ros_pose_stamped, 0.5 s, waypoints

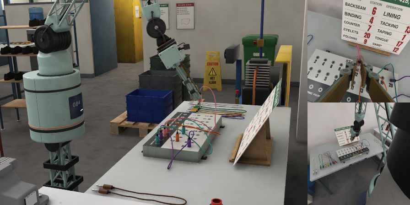R 787 -49 223, 50 8 -86, 16 -99 1, 14. Base. Camera 1190 -1620 633, -35 90 -26, 94 35 -4
pose: {position: {x: 0.7874, y: -0.0486, z: 0.2233}, orientation: {x: -0.962, y: -0.080, z: -0.261, w: 0.019}}
gripper: {position: 0.0136}
base: {forward: 0.0000, left: 0.0000, turn_left: 0.000}

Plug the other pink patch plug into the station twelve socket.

pose: {position: {x: 0.7702, y: -0.0291, z: 0.1659}, orientation: {x: -0.922, y: -0.277, z: -0.262, w: 0.070}}
gripper: {position: 0.0077}
base: {forward: 0.0001, left: 0.0000, turn_left: 0.000}
